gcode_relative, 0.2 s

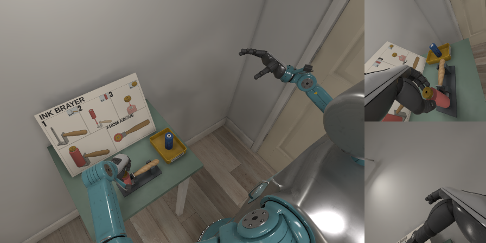R 466 -191 419, 30 95 4, 93 -30 19, 96, tips 15 -12 123, 21 106 124, 4 106 125. L 490 356 122, -1 2 -100, -68 73 2, 35, tips 15 -22 124, 24 -72 126, 6 -72 125. Base. Camera 77 450 976, 45 -40 -80, -60 -80 6

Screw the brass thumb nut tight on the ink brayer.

T2 G91 G1 X-0.2 Y-1.8 Z0.1 A-0.2 B0.0 C20.7 S35.7
